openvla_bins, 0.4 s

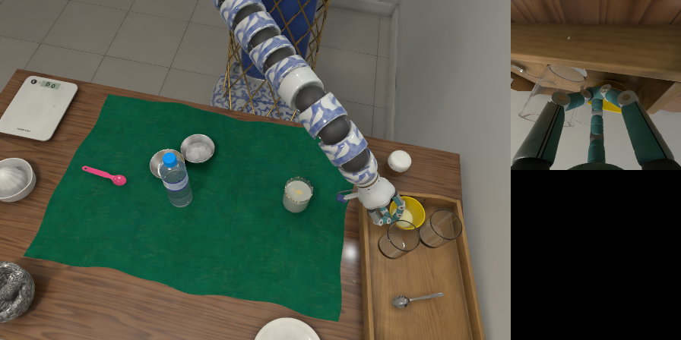R 358 125 1012, 56 64 52, 58 -75 30, 0, tips 0 -7 145, 5 -4 143, -5 5 146. Camera 986, 5 -48 -88

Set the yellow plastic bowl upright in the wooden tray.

128 128 128 128 128 128 15 128 128 128 128 128 128 128 127 128
